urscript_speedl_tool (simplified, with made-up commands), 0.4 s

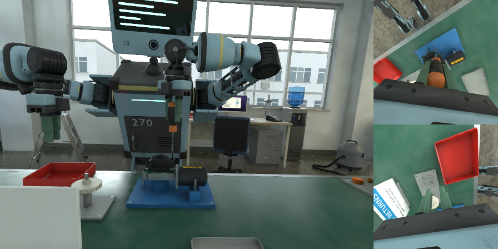R -384 130 535, 0 100 -1, -3 1 100, 19. L -43 72 630, 0 100 1, 77 1 -64, 29. Base. Camera 318, 1 15 99, 100 -4 0

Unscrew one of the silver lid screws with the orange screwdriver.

right: speedl(in_tool([0.000, 0.000, 0.000, 0.00, 0.00, 0.00]), a=5)
right: rq_move(210)
left: speedl(in_tool([-0.005, -0.002, -0.003, -0.01, -0.02, -1.51]), a=5)
left: rq_move(255)
set_base([0.000, 0.000, 0.000])
